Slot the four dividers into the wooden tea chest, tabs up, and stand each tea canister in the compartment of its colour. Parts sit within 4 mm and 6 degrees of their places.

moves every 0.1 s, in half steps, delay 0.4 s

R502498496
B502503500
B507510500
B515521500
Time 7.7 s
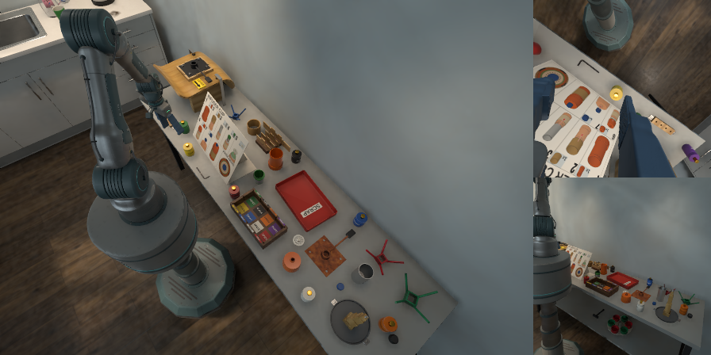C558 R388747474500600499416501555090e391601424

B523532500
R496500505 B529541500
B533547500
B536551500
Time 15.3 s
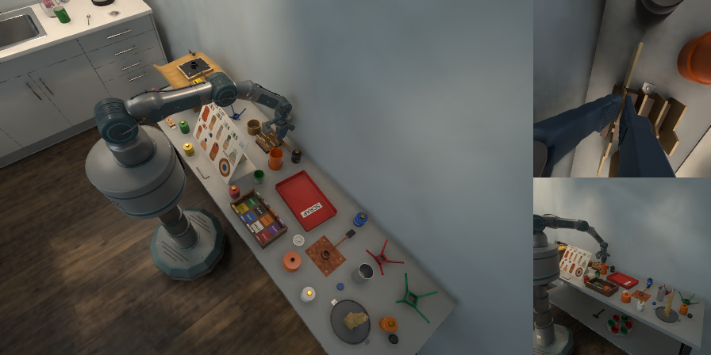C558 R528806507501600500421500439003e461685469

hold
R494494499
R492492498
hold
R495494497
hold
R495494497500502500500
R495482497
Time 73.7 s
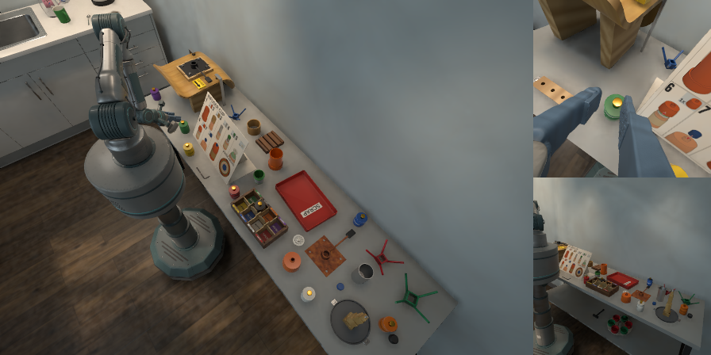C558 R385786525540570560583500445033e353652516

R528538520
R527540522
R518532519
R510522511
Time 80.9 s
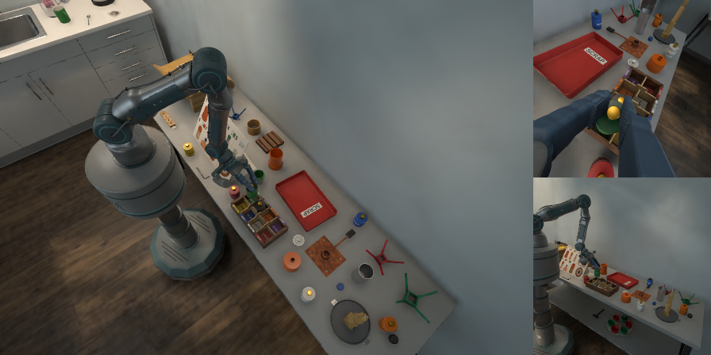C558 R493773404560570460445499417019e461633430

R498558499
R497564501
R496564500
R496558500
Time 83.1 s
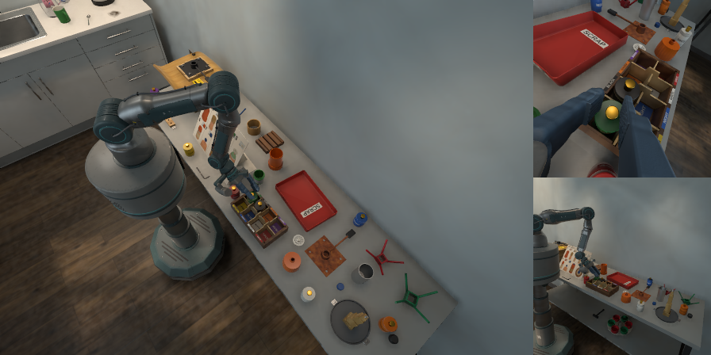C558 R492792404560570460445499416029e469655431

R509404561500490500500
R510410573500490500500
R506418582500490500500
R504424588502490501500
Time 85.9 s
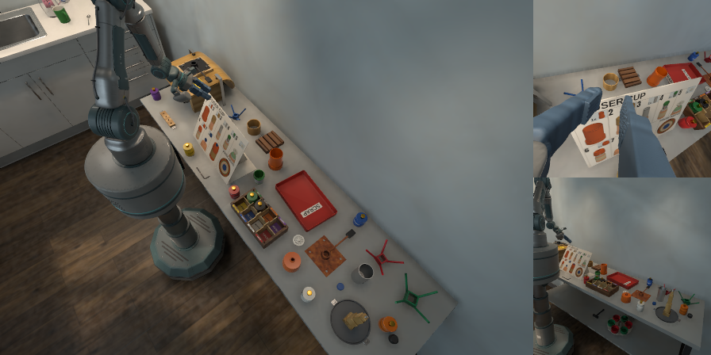C558 R434738517572569504507499400032e384602485

R407528558501482498500
R407528558503482499500
R408528556502482501500
R408528556502482501500
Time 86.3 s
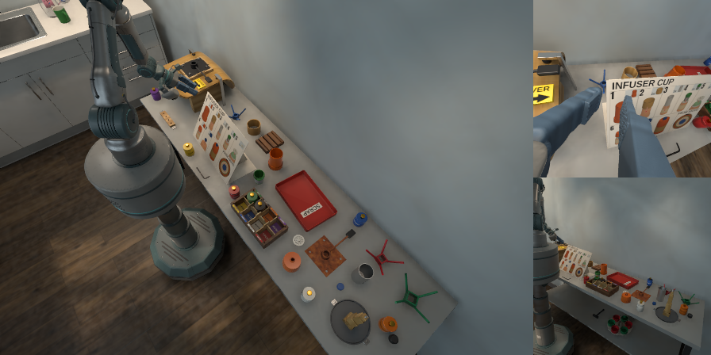C558 R415743531572569513519499402032e371608492

R408532556501480498500
R408532556501480498500
R410532557503480499500
R410534557502478501500
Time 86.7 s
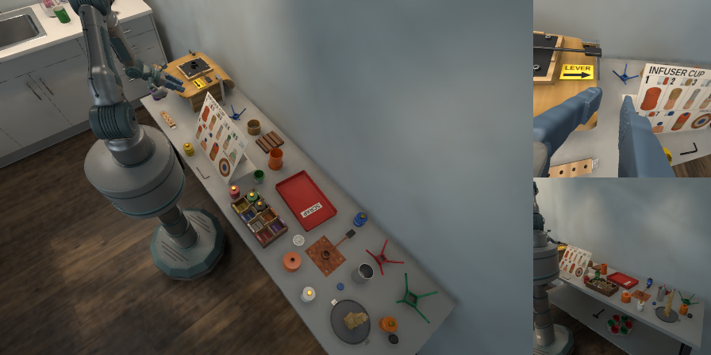C558 R395749544570568522531499405032e357615497

R410536557502478501500
R410536557503478499500
R410536557503476499500
R410538557503474499500
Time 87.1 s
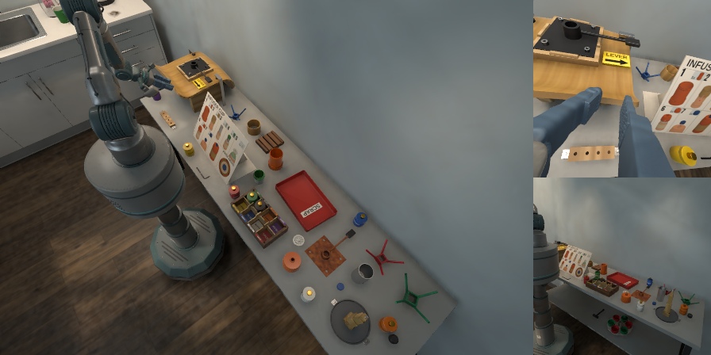C558 R376757556568566532544499410032e345624501

R411538558503474499500
R413540559503474497500
R414542562503472497500
R416546562504472500500
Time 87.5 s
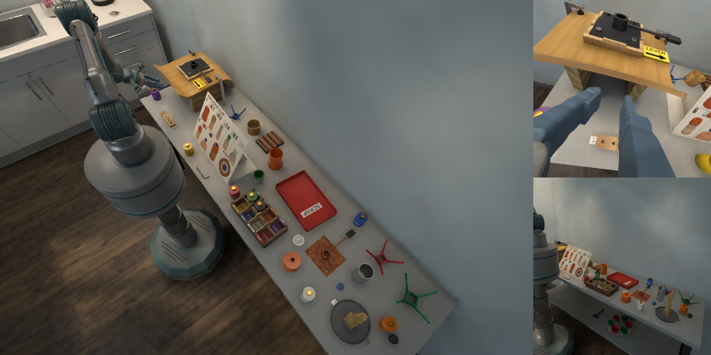C558 R356765569562565543558499418032e334635504

R424548564504472500500
R437550561504472500500
R459546550503478499500
R484534534502484501500
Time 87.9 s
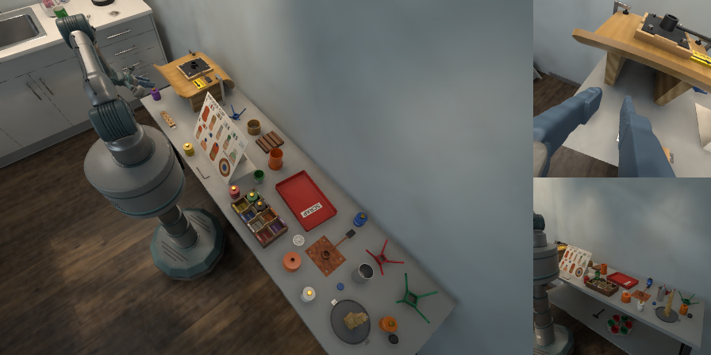C558 R338775582555563555572499430032e326649506

R499516517
R503502503502496501500
hold
hold
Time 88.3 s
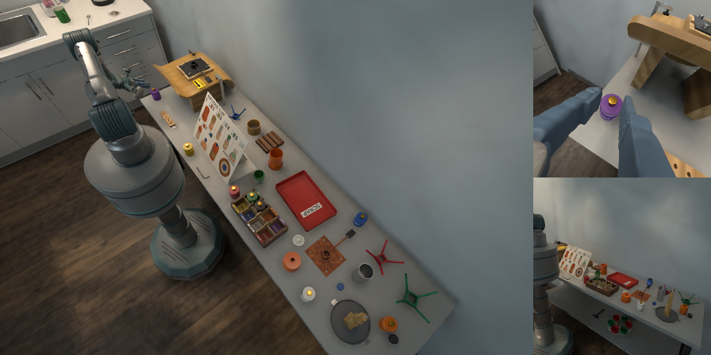C558 R326785594546562564582499442032e322663508

R501498498
hold
R507504503
R516514512
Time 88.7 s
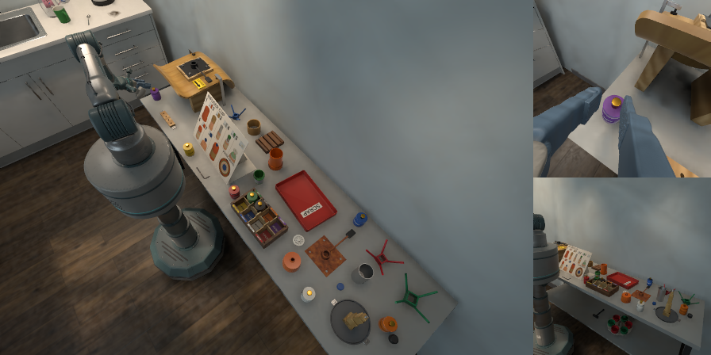C558 R326787595544561566583499445032e323666509

R526528521
R530536525
R527536523
R516526518
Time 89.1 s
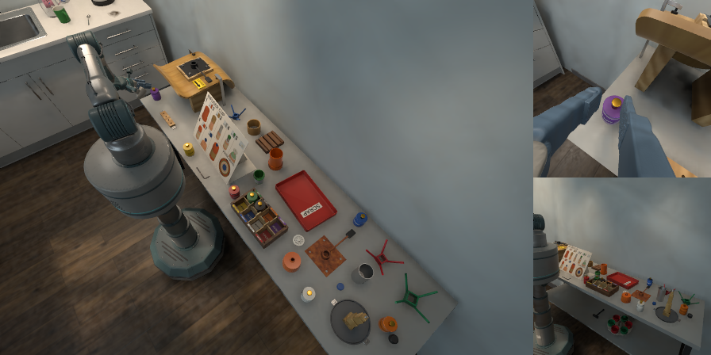C558 R327788596544561566583499445032e323667509

R506514511
hold
hold
R502496496500500500467
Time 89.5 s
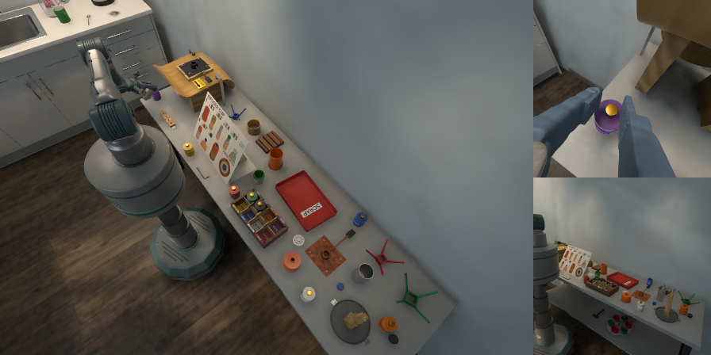C558 R333796602544562565583499445032e327675512

hold
hold
hold
hold
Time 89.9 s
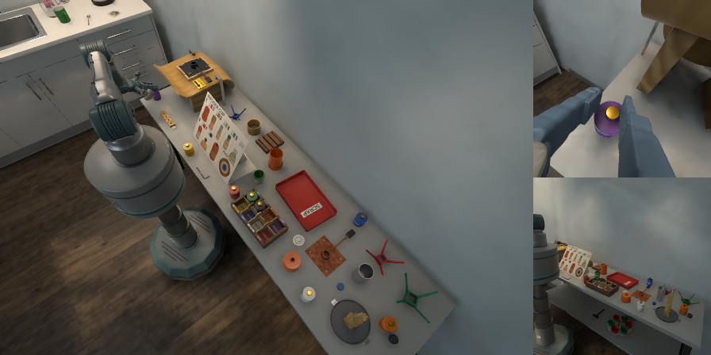C558 R333797603544561566583500445032e328678512

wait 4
R502496496
R503496495
R503496493
hold
hold
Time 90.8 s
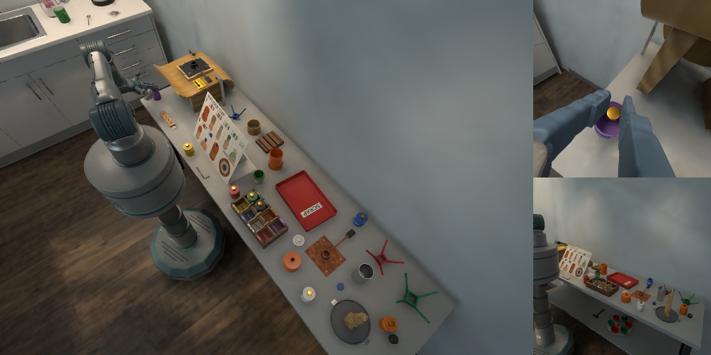C558 R333797603544562565583499445019e328678512

R501496498
R501494498
R498478490
R495460478502504501500
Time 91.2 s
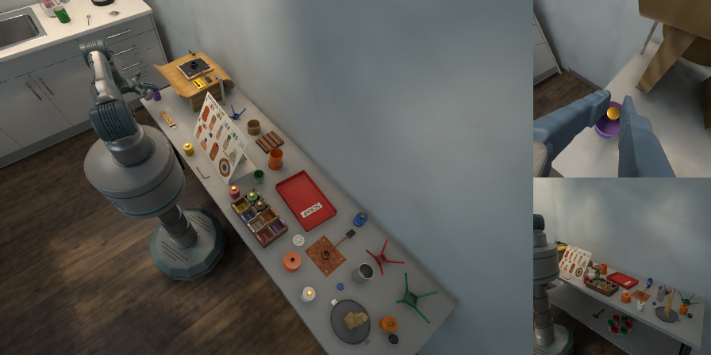C558 R333797602544562565583499445019e328678512

R496448452503516499500
R504450425503528499500
R517456415502536496500
R529464419502540496500
R538472423502540496500
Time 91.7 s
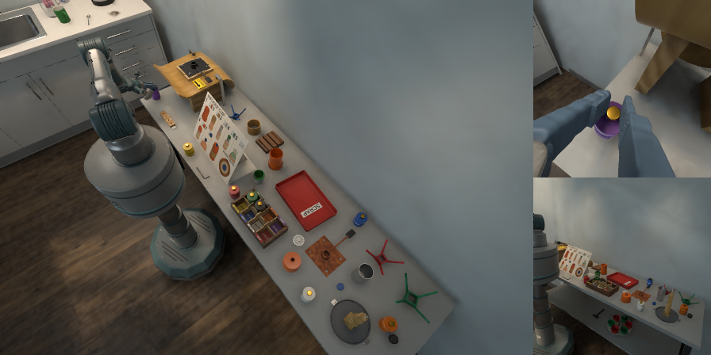C558 R333793601544561565583500444019e327674512

R541472426502540496500
R545472426502540496500
R547474427502540496500
R550476426503540495500
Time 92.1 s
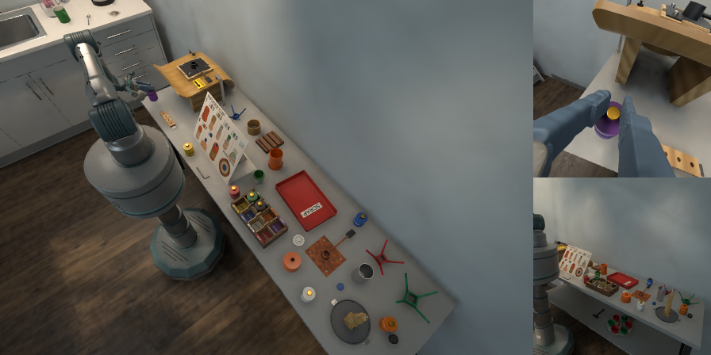C558 R335785586559559555568500427019e322664508

R551476427501540494500
R555476424500540496500
R559476424502540496500
R563476421502540496500
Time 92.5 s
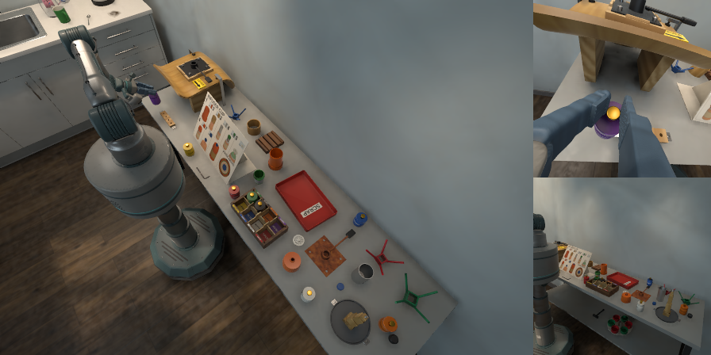C558 R344780571573557538546500411019e321659506

R566474420500540496500
R570474416500542496500
R573474413500542496500
R576474412500540496500
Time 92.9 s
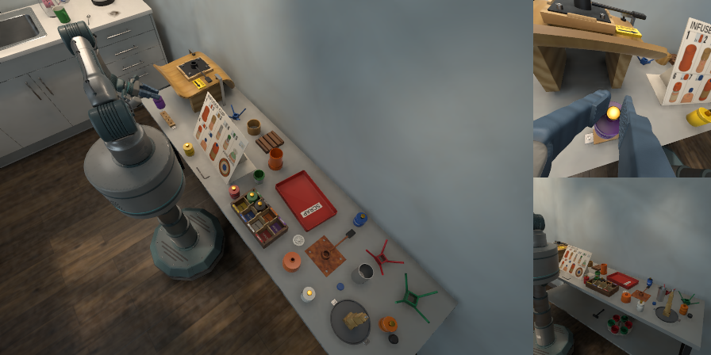C558 R355775556582555517520500402019e323655507

R577474410497538497500
R578474408497536497500
R580474409499534497500
R580476409499534497500
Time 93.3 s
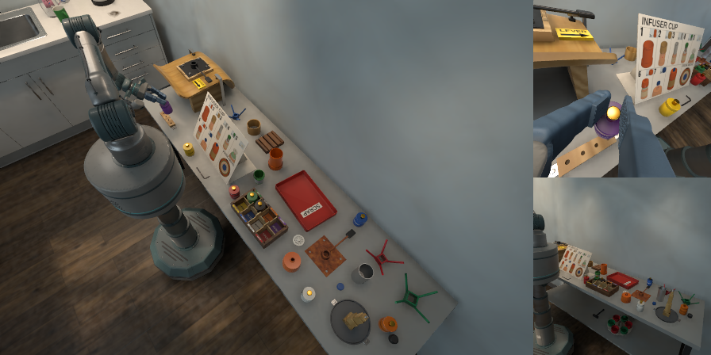C558 R369770540585552494492500400019e330650508

R579476411499532497500
R579478411499530497500
R579478411499528497500
R577478410498526499500
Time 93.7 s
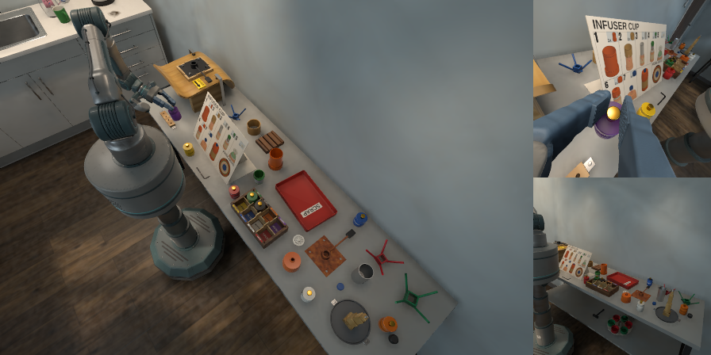C558 R385765521582550472468500405019e341643510

R576478412498526499500
R575480409499524497500
R574482411499522497500
R574482411498520499500
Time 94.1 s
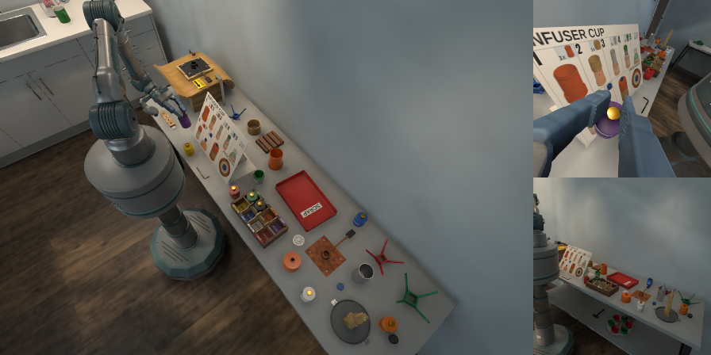C558 R401761503575549455448500414019e356637511

R575484409500520500500
R573486408500518500500
R571486407500516500500
R571488407500514500500
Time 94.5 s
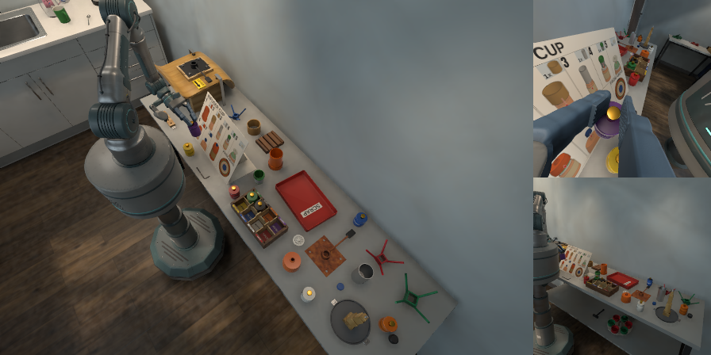C558 R416757485566548442434500425019e373632510

R573488408501514498500
R573490408501512498500
R571492407500510500500
R570496407500508500500
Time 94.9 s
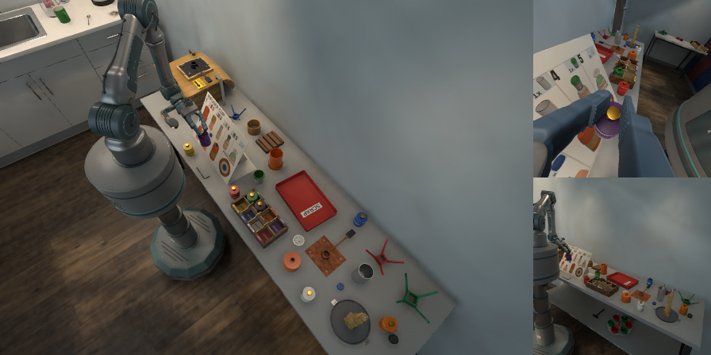C558 R431754467557548434425499434019e393629505

R570496407502508501500
R570498407502506501500
R570500407503504499500
R570502407501502498500
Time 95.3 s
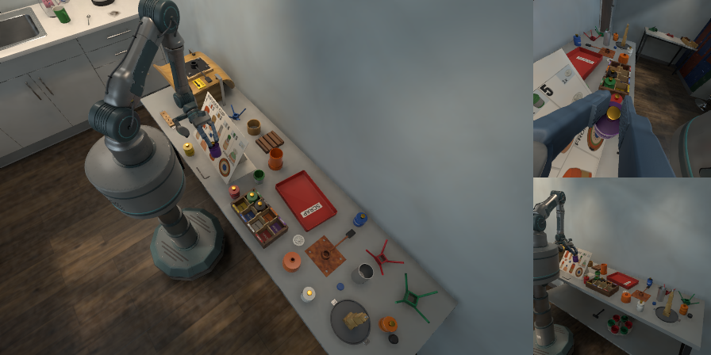C558 R446753448551548429419499442019e414627496

R570504407500502500500
R569504408502500501500
R571506409
R572508412502496501500
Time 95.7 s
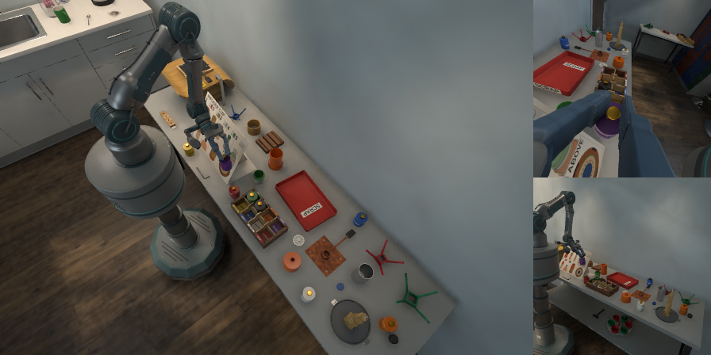C558 R461753428547550427416499446019e434626479

R573512413504494502500
R573512413504492502500
R575514414504490502500
R577516419504486502500
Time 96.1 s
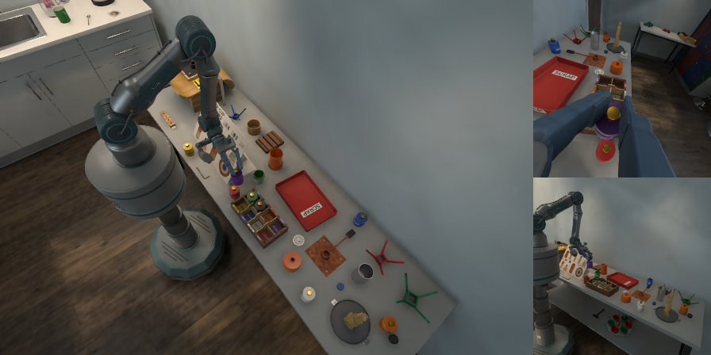C558 R475754409545551427415499447019e449626458

R580518422505484503500
R583520426505482503500
R585524427505482504500
R582532432505480504500
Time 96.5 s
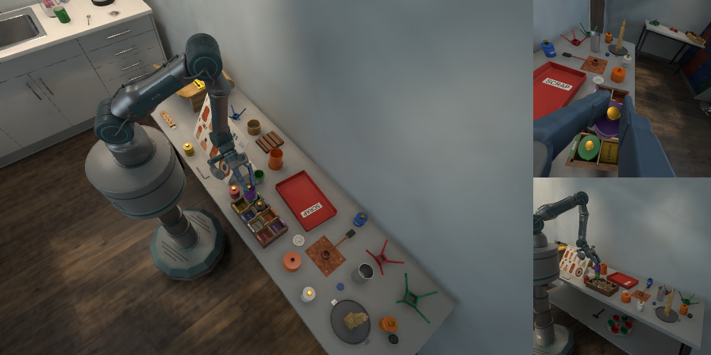C558 R491758391547554431418499443019e457628436

R579536439505480504500
R558538456504486502500
R536534475502494501500
R515522491502498501500
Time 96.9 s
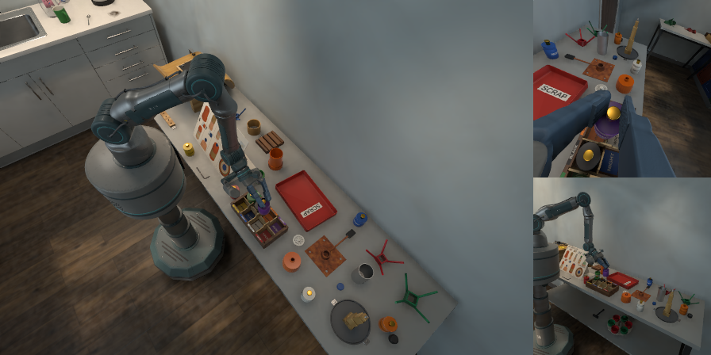C558 R508763376553558438425499434019e461631416

R503506497
hold
hold
hold
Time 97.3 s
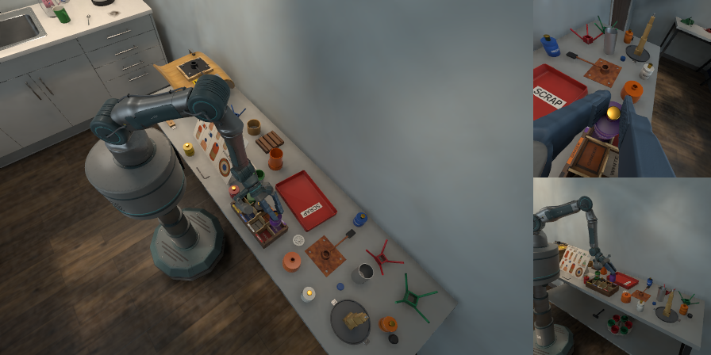C558 R520771366557561445431499428019e463639405

hold
R497498501
R497498503
hold
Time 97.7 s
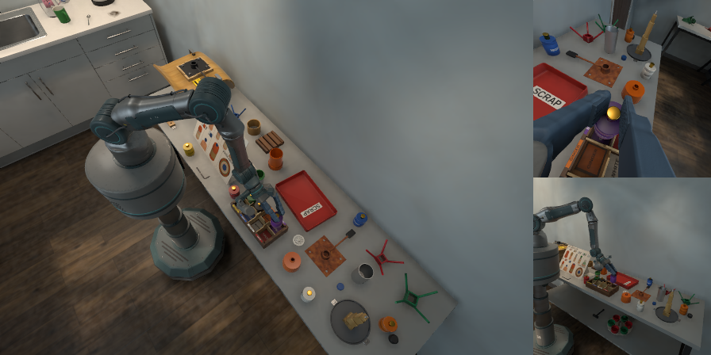C558 R521772366557561445431499428019e464640404

R495496502
R496496500
hold
R498506499
R497524501
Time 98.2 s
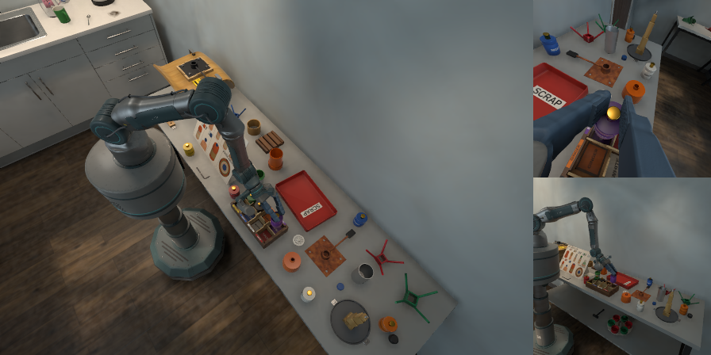C558 R521772366557561445431499428019e464640405

R497546503
R497562501
R498566499
R496564500
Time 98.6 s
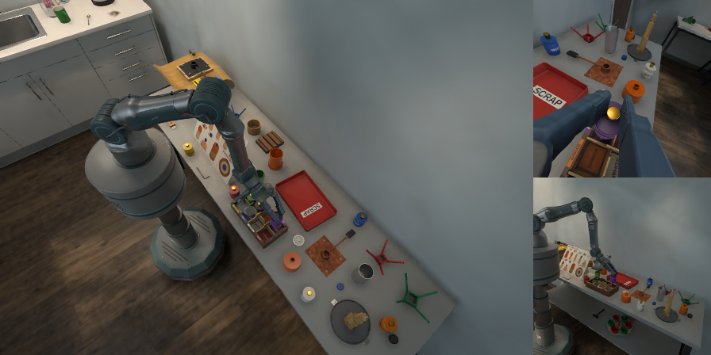C558 R521773366557561445431499428019e464640405

R496554500
R496538500
R496520500
R496506500
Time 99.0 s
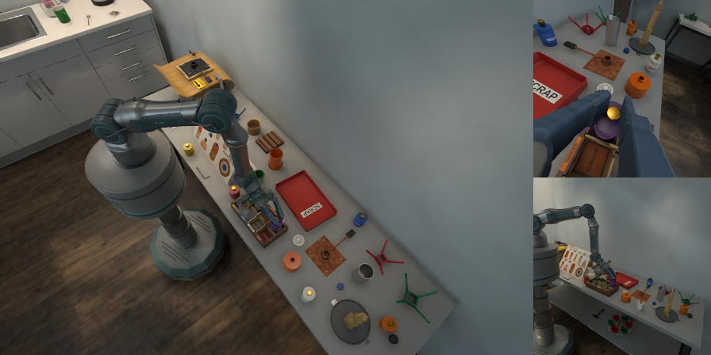C558 R521785366557561445431499428019e468652404

hold
hold
R498498499500500500510
hold
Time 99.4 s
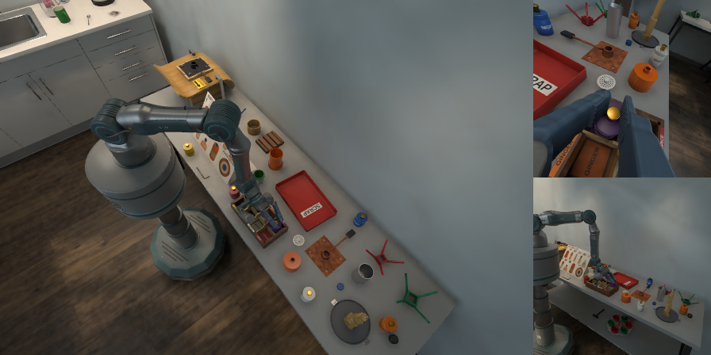C558 R521794366557561445431499428019e470661404

hold
hold
hold
hold
R494474499
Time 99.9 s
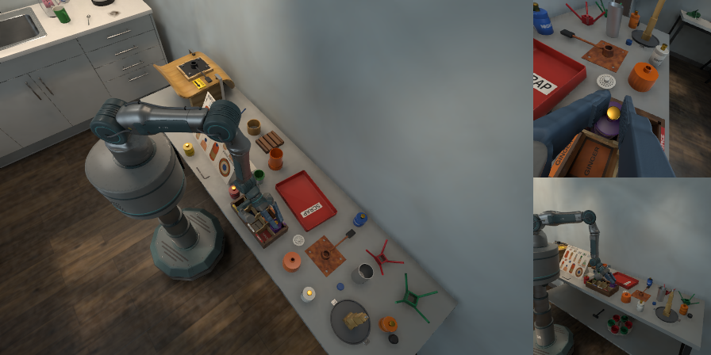C558 R521794366557561445431499428024e470661404

R488452501500500500504
R476438504
R458440509
R434454518
R416472525
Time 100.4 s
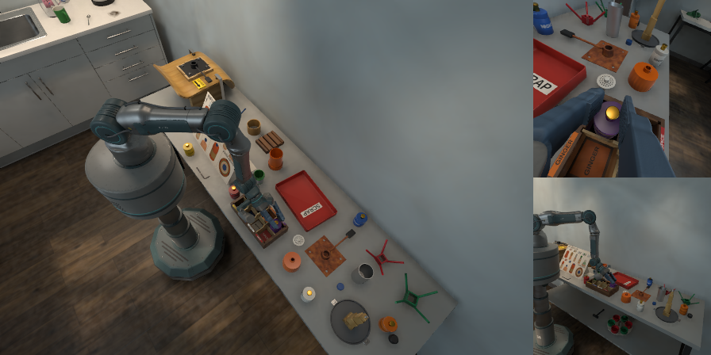C558 R521793366557561445431499428029e470660404

R424486522
R445492514
R471496506
hold
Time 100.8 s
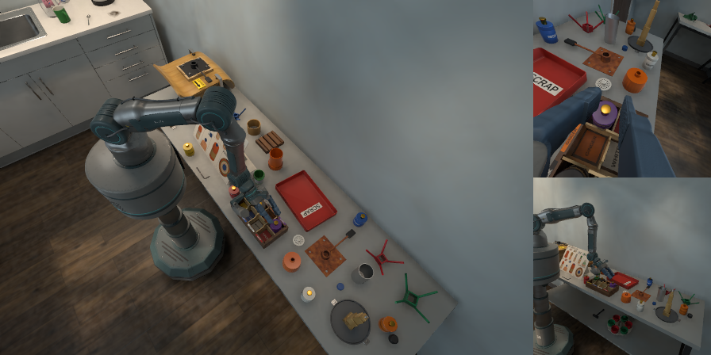C558 R513782369557562445431499428033e467647405

hold
hold
hold
B498497500
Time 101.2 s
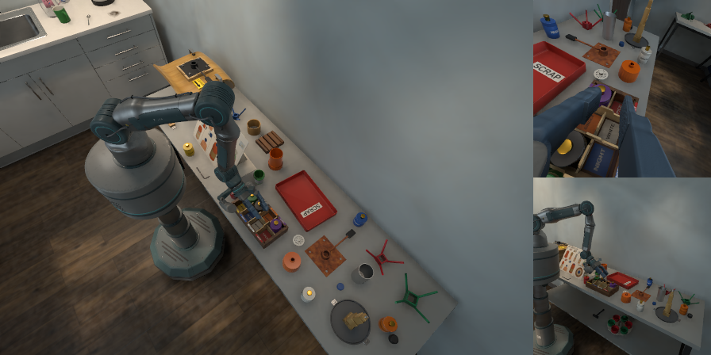C558 R501780372557561445431499427033e466645407

B495491500
B491484500
B487478500
B483472500
B479466500
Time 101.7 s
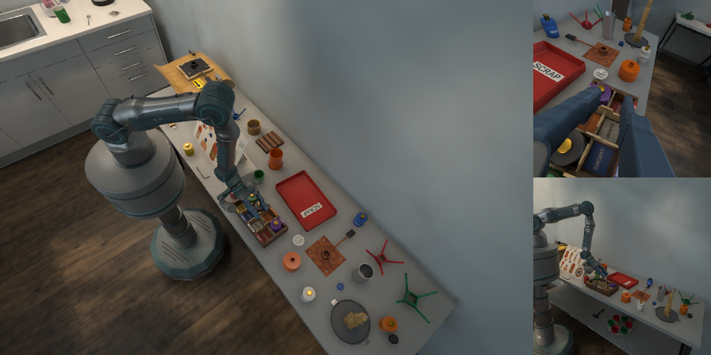C558 R501780372557561445431499428033e466646407

B476461500
B473456500
B470451500
B468446501
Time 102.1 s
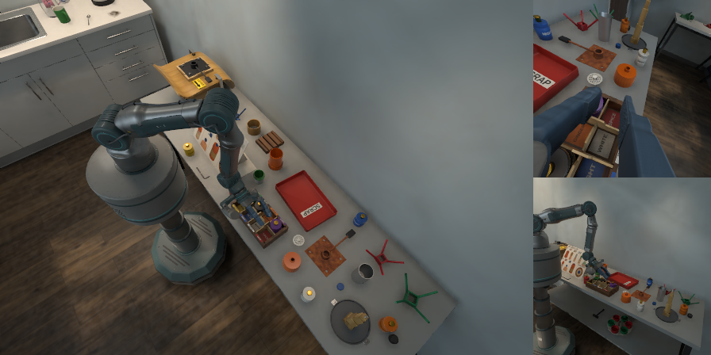C558 R506780363557561445431499428033e471646398

B466443501
B464441500
B462439500
B462437500
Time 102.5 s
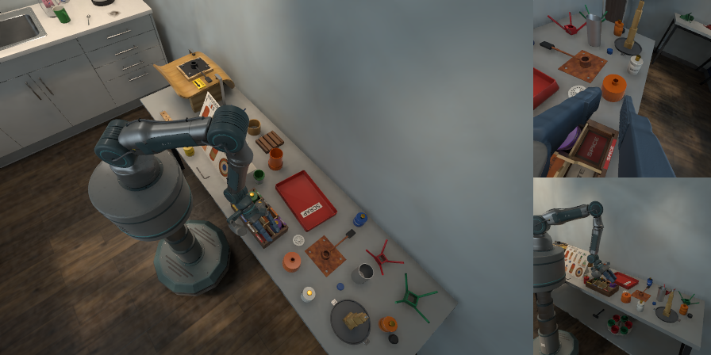C558 R514780344557561445431499428033e480646379

B461436500
B461435500
B461436501
B462437500
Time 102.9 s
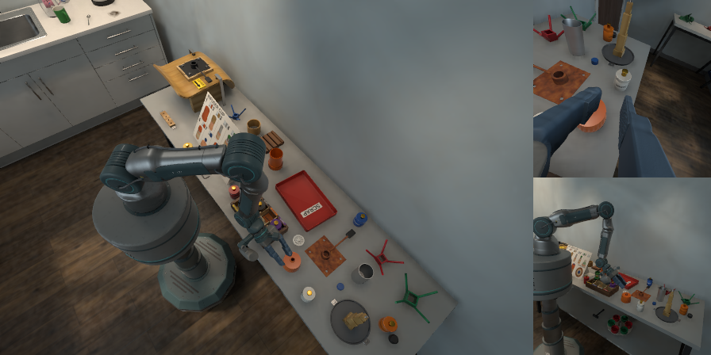C558 R527780318557561445431499427033e492646353

B463439500
B465442500
B467445501
B469448500
